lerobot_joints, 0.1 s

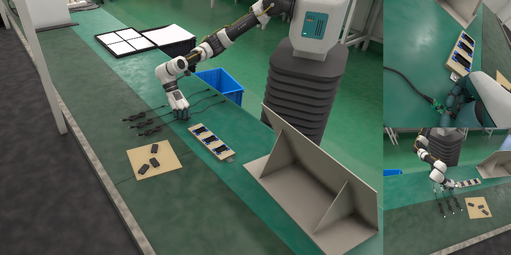R joints 16 49 84 83 -79 -66, 447 -428 -4, 2 3 -100, 50 86 3, 6, tips 17 29 106, 19 56 108, 7 44 70, -10 40 62, -21 40 56. Torso joints 281. Base. Camera 1420 103 810, -71 -35 -61, -44 90 -1
{"j1.pos": 15.6, "j2.pos": 48.9, "j3.pos": 83.9, "j4.pos": 83.1, "j5.pos": -79.4, "j6.pos": -65.8, "grip.pos": 6, "thumb_x.pos": 17.4, "thumb_y.pos": 28.7, "thumb_z.pos": 106.1, "index_x.pos": 19.2, "index_y.pos": 55.9, "index_z.pos": 107.7, "middle_x.pos": 6.5, "middle_y.pos": 43.9, "middle_z.pos": 69.9, "ring_x.pos": -9.8, "ring_y.pos": 39.8, "ring_z.pos": 61.9, "little_x.pos": -20.9, "little_y.pos": 39.6, "little_z.pos": 55.8, "t1.pos": 280.6, "forward.pos": 0.0, "left.pos": 0.0, "turn_left.pos": 0.0}

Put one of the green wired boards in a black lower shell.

{"j1.pos": 15.7, "j2.pos": 49.0, "j3.pos": 83.8, "j4.pos": 83.3, "j5.pos": -79.6, "j6.pos": -65.7, "grip.pos": 0, "thumb_x.pos": 17.8, "thumb_y.pos": 30.4, "thumb_z.pos": 105.1, "index_x.pos": 19.8, "index_y.pos": 51.7, "index_z.pos": 105.8, "middle_x.pos": 6.5, "middle_y.pos": 43.9, "middle_z.pos": 66.4, "ring_x.pos": -9.7, "ring_y.pos": 40.8, "ring_z.pos": 58.4, "little_x.pos": -20.9, "little_y.pos": 39.7, "little_z.pos": 53.5, "t1.pos": 280.4, "forward.pos": -0.1, "left.pos": -0.1, "turn_left.pos": 0.0}
